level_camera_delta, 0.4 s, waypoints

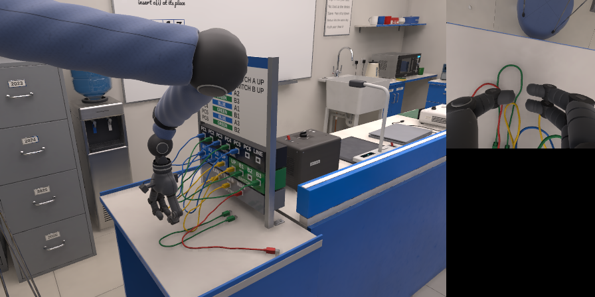R -200 598 964, 0 100 -1, -65 1 76, 18, tips 0 -21 159, 15 19 160, -15 19 160. Base. Camera 1464, -1 34 94, 100 2 0

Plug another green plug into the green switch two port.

R495563498502499500499t500499500i500500500m500500500 B500500500
